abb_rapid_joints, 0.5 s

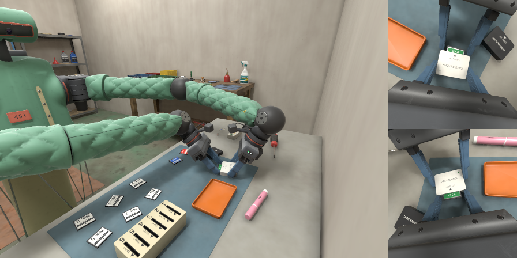R joints 90 6 -97 86 -130 67 74, 877 269 16, 64 20 -74, 30 -95 0, 54. L joints 90 32 -94 59 -68 107 -134, 929 286 18, -45 -14 -88, -30 95 0, 69. Torso joints 538. Camera 1121 -255 393, -51 78 -38, 84 54 -1
T_ROB_R: MoveAbsJ [90.4,5.6,-96.6,86.1,-130.3,67.0,73.9], vmax, fine, tool0;
T_ROB_R: g_MoveTo 54.4;
T_ROB_L: MoveAbsJ [90.4,32.4,-93.5,58.7,-68.4,106.8,-133.7], vmax, fine, tool0;
T_ROB_L: g_MoveTo 68.8;
Set_torso [537.9];

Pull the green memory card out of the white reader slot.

T_ROB_R: MoveAbsJ [90.4,5.8,-96.6,86.7,-130.5,67.3,74.3], vmax, fine, tool0;
T_ROB_R: g_MoveTo 32.0;
T_ROB_L: MoveAbsJ [90.4,32.3,-93.5,58.6,-68.4,106.9,-133.7], vmax, fine, tool0;
T_ROB_L: g_MoveTo 58.8;
